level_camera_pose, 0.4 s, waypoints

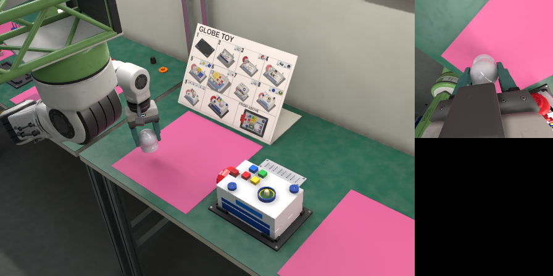R -270 977 1191, 3 100 -3, 95 -2 31, 58. Base. Camera 1068, -5 64 77, 100 8 0
R432744548503600497595498531058 B500500500

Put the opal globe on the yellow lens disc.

R461731525502600498595499531052
